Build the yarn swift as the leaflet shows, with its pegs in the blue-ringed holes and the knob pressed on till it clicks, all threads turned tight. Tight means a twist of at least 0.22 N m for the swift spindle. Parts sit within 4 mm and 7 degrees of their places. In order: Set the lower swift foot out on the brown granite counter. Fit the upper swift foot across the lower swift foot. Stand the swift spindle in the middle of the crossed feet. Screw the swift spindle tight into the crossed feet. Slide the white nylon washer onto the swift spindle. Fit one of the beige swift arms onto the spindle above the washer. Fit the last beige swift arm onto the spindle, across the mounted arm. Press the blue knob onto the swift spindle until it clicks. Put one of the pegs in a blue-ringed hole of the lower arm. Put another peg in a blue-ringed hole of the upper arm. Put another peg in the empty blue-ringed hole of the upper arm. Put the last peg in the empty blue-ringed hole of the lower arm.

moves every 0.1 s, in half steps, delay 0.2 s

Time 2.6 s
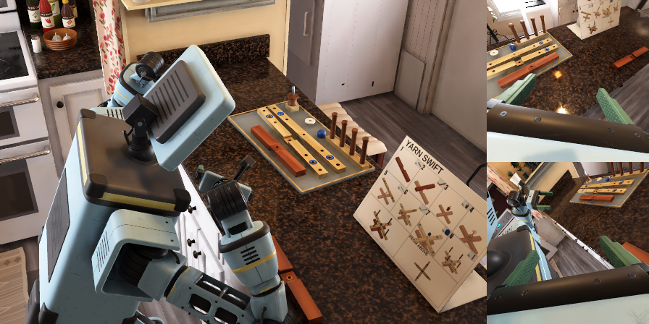C536 R490722544493540591592539489110e519764460 L473738657579557479467511406110e388769690

hold
R498494500e496488489 L500492500
R496478499500500498500e485466472 L498476498500500498500e510488500
R495458497e475446462 L496458499e514476498
R495446497502500498500e469434461 L496446499502500498500e510460498
R496440499502500498500e472432466 L498442498502500498500e506448501
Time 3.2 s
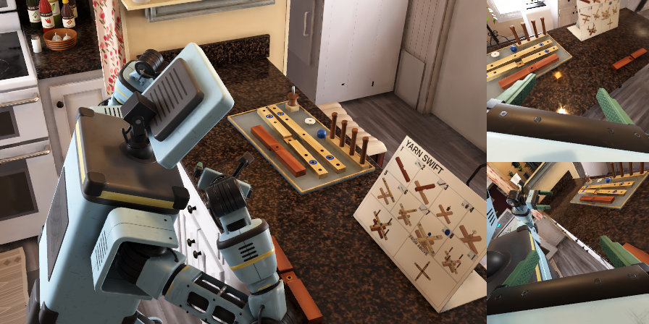C536 R490718544494541591592538489110e518761457 L473735656580556479467511406110e389767690

R496452501e471444475 L498450498e502454498
R498460500e468454477 L498458500e497458494
R502462500e464456478 L500462500e493460495
R504468501500500502500e461460476 L504470499500500502500e491460494
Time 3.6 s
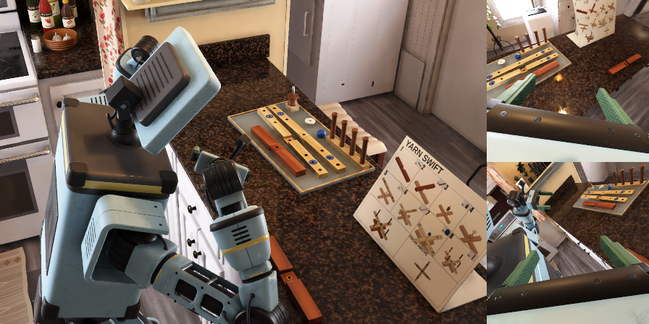C536 R489707544494540591593536490110e512747450 L472723656581555479467512406110e390757690

R509484503499500504500e457472475 L506488501499500504500e488472490
R511500502499500504500e471488483 L507504503499500504500e495490493
L504508501
R504506501
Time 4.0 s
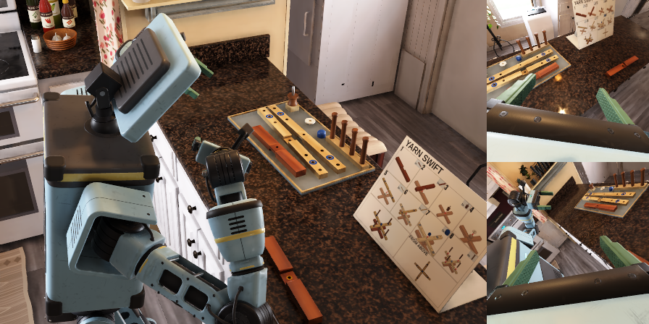C536 R490701544493540591592538490110e503738445 L473717656580556479467511406110e388749689

hold
L498494500500500500500
hold
B498497497
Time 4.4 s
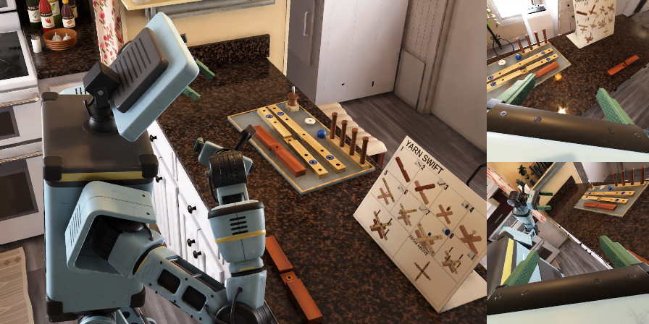C536 R491702544493540591592539490110e502739444 L474719657579557479467511406110e388750688

B496492493
B494487488
B491483483
R499500496 B488478479
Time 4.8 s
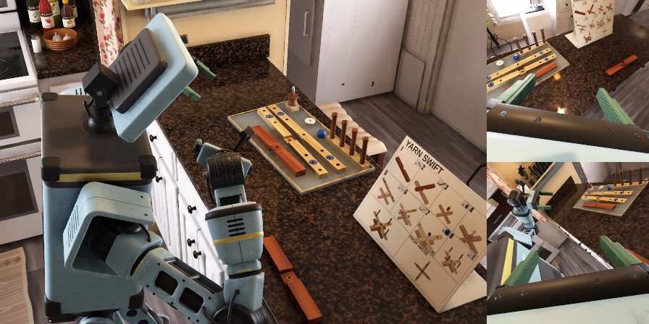C536 R490702541495541591592538488110e501738442 L475719654579557477466510407110e389749687

B487475476
B485471473
B483469470
B482467468
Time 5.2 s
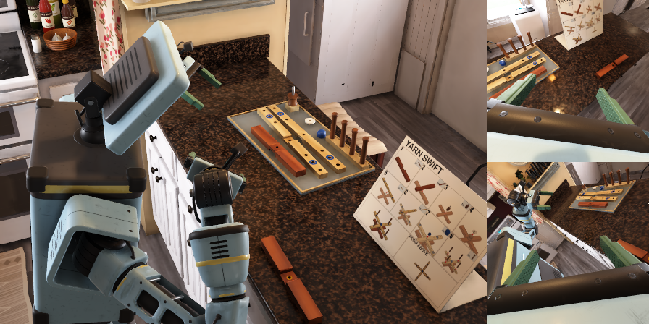C536 R487702525501540591591538482110e492738427 L479718639577557472460510409110e395749679

B481465466
B481464465
B480463464
B480464465
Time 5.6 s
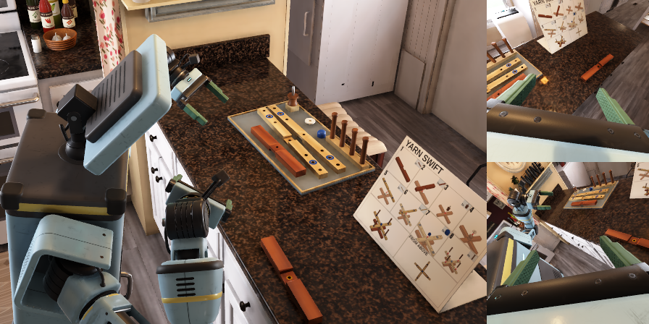C536 R480702502510540591588538474110e476738405 L483718615574557465451511414110e404749664

B480464466
B481466467
B483468468
B485470471
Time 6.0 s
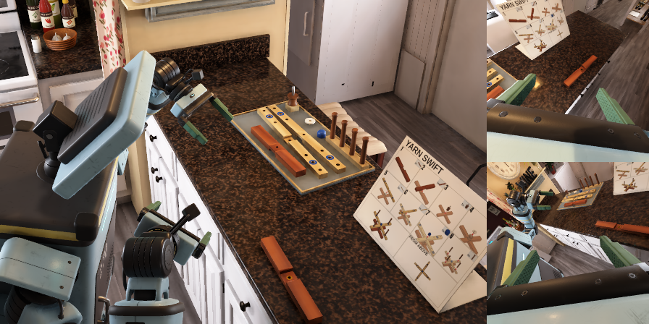C536 R470702477519540589585538464110e456738381 L486718590570557457442511419110e412749647

B486473474
B487477478
B490480481
B492484485
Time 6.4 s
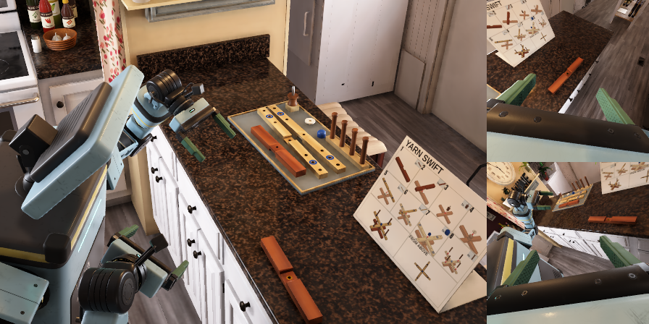C536 R461702459527540588582538457110e438738363 L486718570566557452435511424110e417749632

B495489490
B497494494
hold
hold
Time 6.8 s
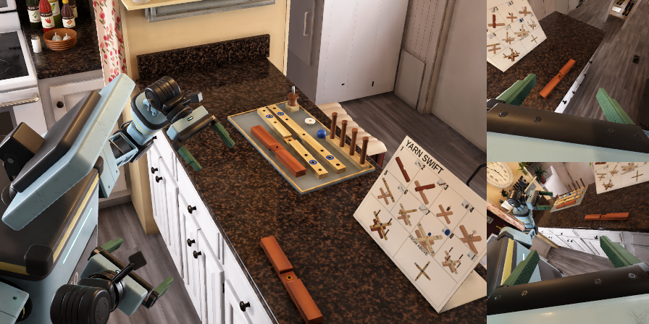C536 R456702450530540586580538454110e427738355 L485718560564557449432511427110e420749624

hold
hold
hold
hold
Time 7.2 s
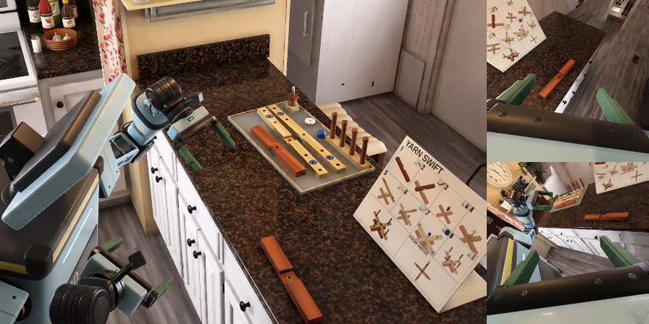C536 R456702451530540586580538454110e426738354 L485718560564557449432511427110e420749624

hold
hold
L513520496500504502460
L527540491503508504460
L541560489503512506460
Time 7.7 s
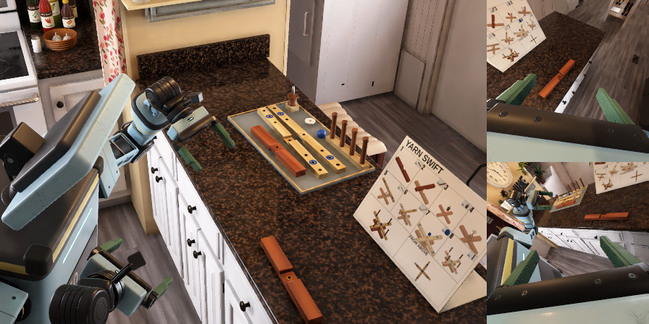C536 R456702450530540586580538454110e426738354 L485718560564557449432511427110e420749623

L549572487503514506460
L556582484503516508468
L560586481503518508500
L562590481505518507500
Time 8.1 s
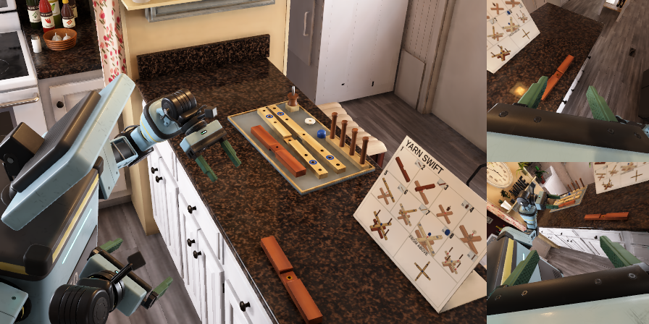C536 R456702450530540586580538454110e426738354 L492728558559560445427509432071e420753622

L560588483505518507500
L562588483503518508500e542522474
L562590483503518508500e550536463
L562592481505518507500e555538456
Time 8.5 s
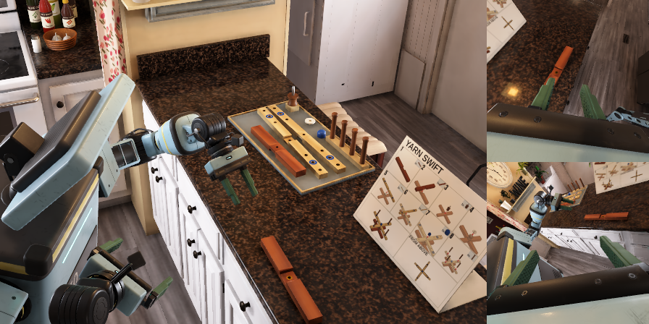C536 R456702450531540586580538454110e426738354 L507749554546566440417507444047e424753620

L560588481505518507500e554534452
L556578482503516508500
L548570485503514508500
L537558489503512506500
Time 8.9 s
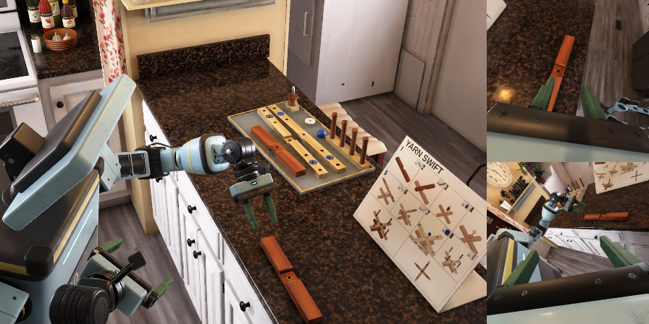C536 R456702450530540586580538454110e427738354 L520768550533570437410503456047e436761611

L527540493502508502500
L516522497
L504506499502500500500
hold
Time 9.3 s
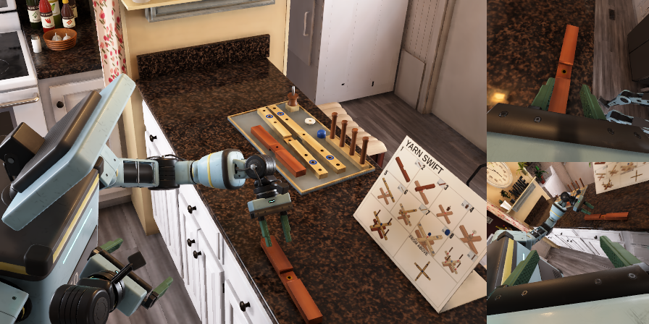C536 R456702450530540586580538454110e427738354 L528780548525572435407500464047e444764603

hold
hold
hold
L502500502
hold
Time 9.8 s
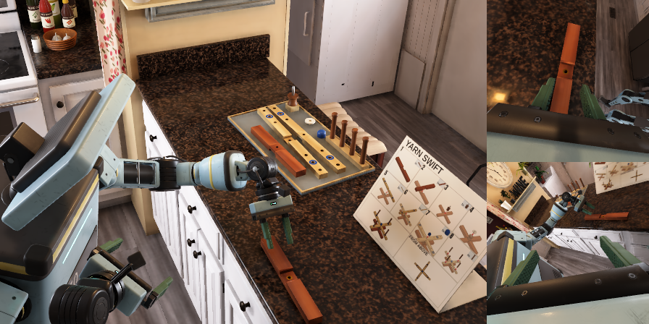C536 R456702450530540586580538454110e426738354 L529782548524573436406500465047e444764603

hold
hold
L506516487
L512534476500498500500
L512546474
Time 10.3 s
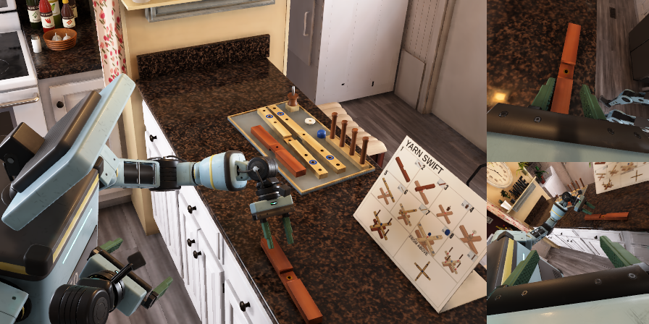C536 R456702450530540586580538454110e427738354 L530782548524573436406500465047e445764602

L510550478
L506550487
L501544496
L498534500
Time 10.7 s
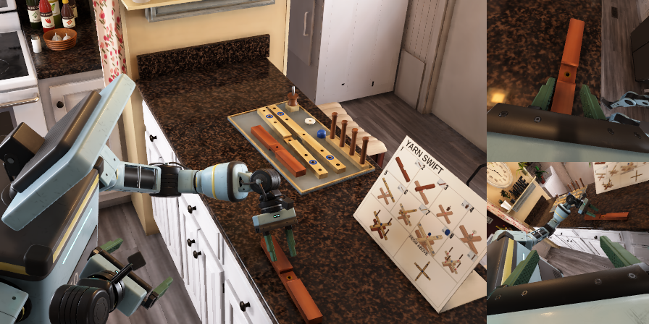C536 R456702450530540586580538454110e427738354 L532791543525573436407500464047e446768598

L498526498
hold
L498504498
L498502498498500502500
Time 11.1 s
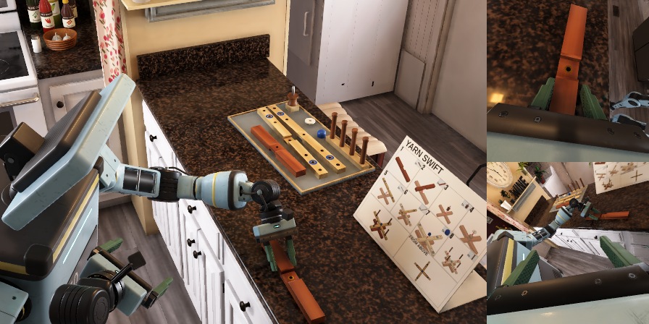C536 R456702450530540586580538454110e427738354 L533798543525573436407500463047e445770597

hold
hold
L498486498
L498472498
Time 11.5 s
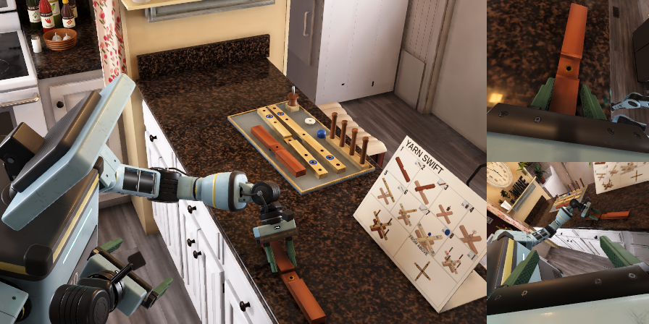C536 R456702450530540586580538454110e426738354 L533799543525572436407500463047e444770597

L498456502
L497448507e505486507
L495444517500498500500e502484512
L495450527
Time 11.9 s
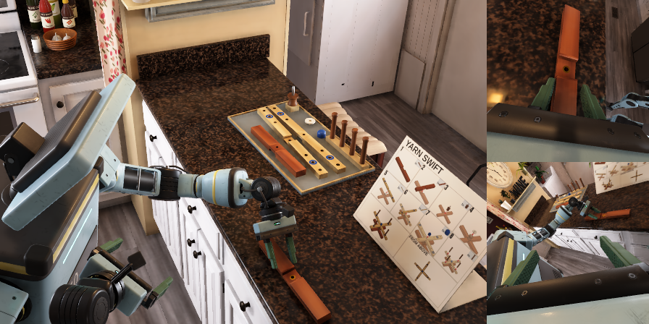C536 R456702450530540586580538454110e427738354 L532794543525572436407499463047e445769598

L493460530502498500500
L494472523
L496484513
hold
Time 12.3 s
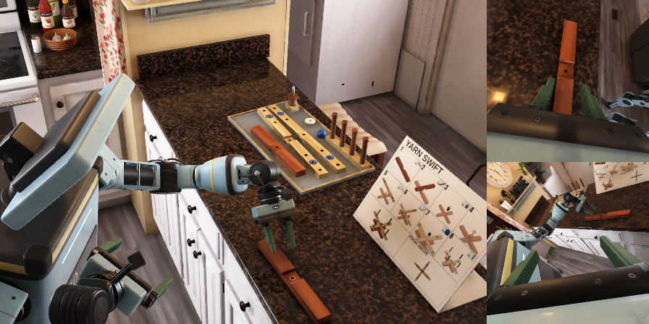C536 R456702450530540586580538454110e426738354 L531783547526573436408500462047e445765601

L500500500
hold
L502502500500498500500
L504512489500496498500
L508524478498494498500
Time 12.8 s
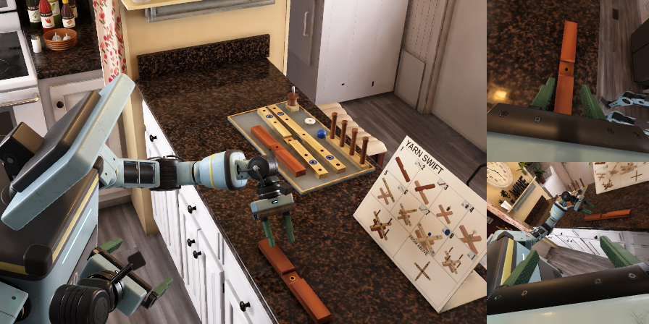C536 R456702450530540586580538454110e426738354 L531781549526573437408500462047e445764603

L511534472498490500500
L513540469500490500500
L510544478500492500500
L506544487500494500500
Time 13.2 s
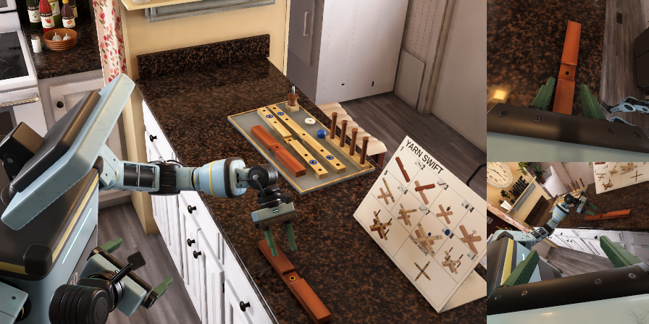C536 R456702450530540586580538454110e426738354 L533787544530572438410500457047e444767600

L503538493
L500532498
L500524500
L500518500
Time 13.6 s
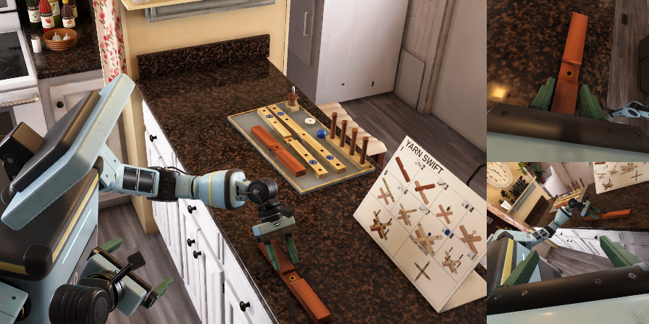C536 R456702450530540586580538454110e426738354 L534795542532572439411500454047e444770598

L500510500
hold
hold
hold
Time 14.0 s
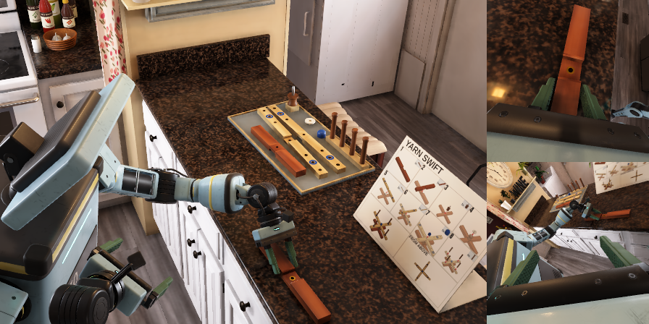C536 R456702450530540586580538454110e426738354 L534799542532572439411500454047e443771597

L500498500500500500460
L500498500500500500460
L500500500500500500460
L500500500500500500490
L500490500500500500490
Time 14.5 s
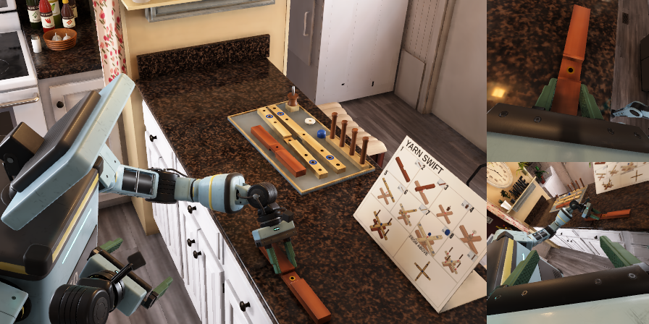C536 R456702450530540586580538454110e426738354 L534799542532572439411500454040e443771597

L500474500500500500490
L500452502
L501432504500496498500
L501440516498488498500e497488515
L498468533498474500500
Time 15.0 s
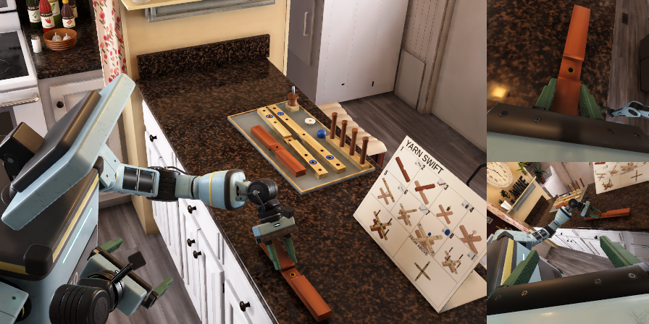C536 R456702450530540586580538454110e426738354 L534794542532572439411500454040e444770598

L496492545498466500500
L497500549500462498500
L497504549500462500500
L494504548500462500500
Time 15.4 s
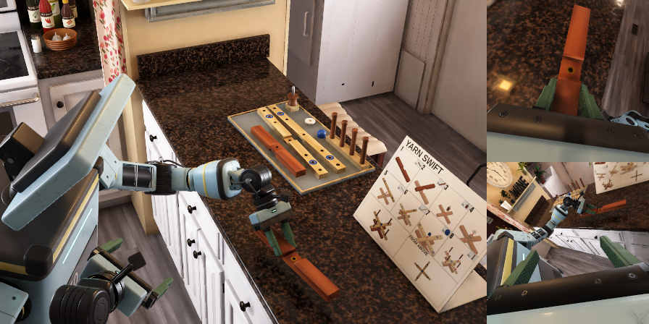C536 R456702450530540586580538454110e426738354 L533786547540572443419500442040e440768603

L495502550500462500500
L495504550500464500500
L495504550500464500500
L493504550500462500500e473508507
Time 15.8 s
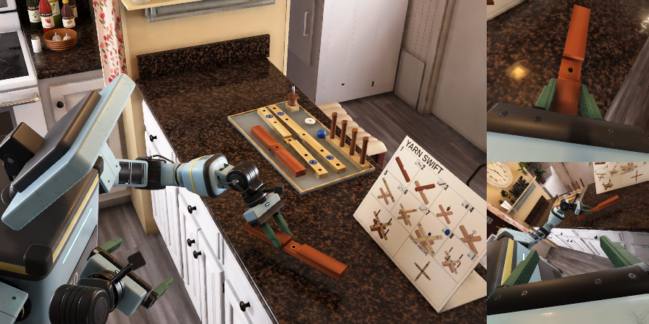C536 R456702450530540586580538454110e426738354 L532786559556572459441500419040e432767609

L493504550500462500500
L493504550500462500500
L493504550502462500500
L493502550502462498500
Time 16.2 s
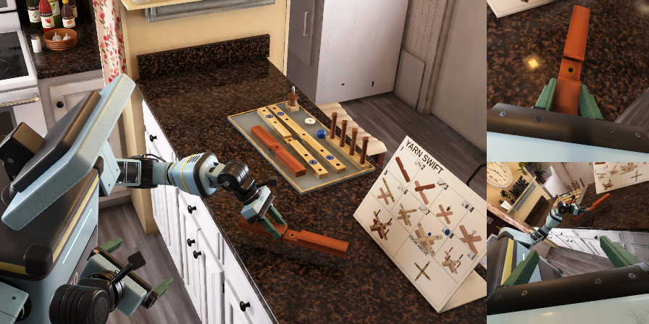C536 R456702450530540586580538454110e426738354 L531787569565572476466499406040e426768611

L491504550500462500500
L491504550500462500500
L490504548500462500500
L488502549500462500500
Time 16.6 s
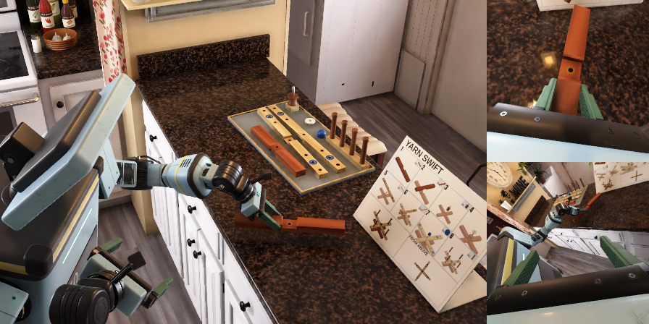C536 R456702450530540586580538454110e426738354 L529788580569572496495499400040e422770611

L490504546502466500500
L491504542502468500500
L492502536500474500500
L493500528500480498500
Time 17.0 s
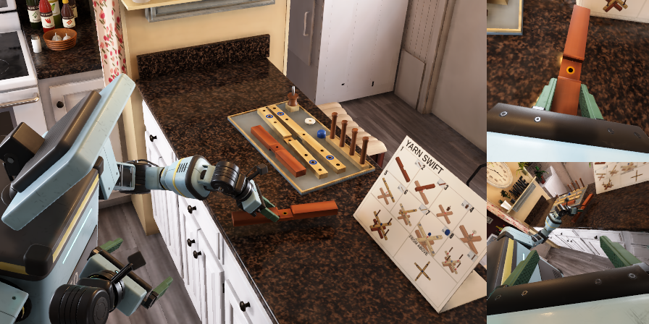C536 R456702450530540586580538454110e426738354 L527789591568572515522499403040e421773609

L495500517500486500500
L497500507
hold
L500500500502500498500
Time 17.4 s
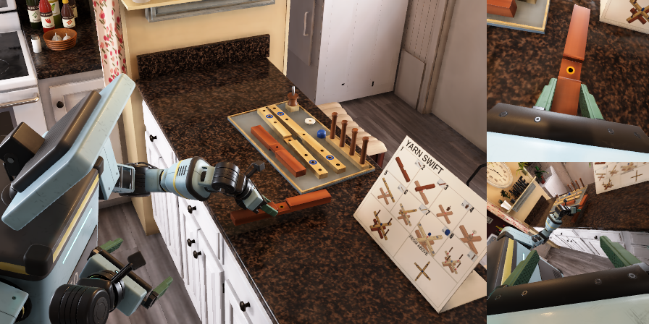C536 R456702450530540586580538454110e426738354 L526790597564572525538499407040e421774608

hold
hold
L500512498
L500526498
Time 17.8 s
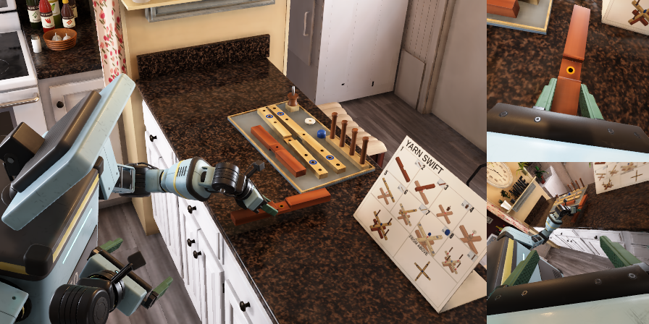C536 R456702450530540586580538454110e426738354 L526790598564572526538499408040e421774608

L500530500
L500526500
L498522498
L498518498502500502500
